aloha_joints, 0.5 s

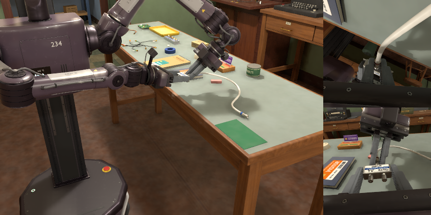R joints 83 -19 -97 82 -7 -8 -94, 274 450 880, -8 97 -22, 100 8 0, 54. L joints -8 144 -50 97 -9 93 42, 271 490 875, -20 -69 -70, 94 8 -35, 11. Torso joints 508. Camera 1216 -47 1312, -81 35 -47, 41 91 -2
[-0.142, 2.512, -0.872, 1.687, -0.151, 1.616, 0.741, 0.10, 1.453, -0.335, -1.690, 1.436, -0.118, -0.137, -1.645, 0.49, 0.508]

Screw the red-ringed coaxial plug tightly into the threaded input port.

[0.588, 2.502, -1.335, 1.943, 0.075, 1.242, 0.386, 0.01, 1.454, -0.334, -1.688, 1.436, -0.121, -0.138, -1.643, 0.40, 0.508]
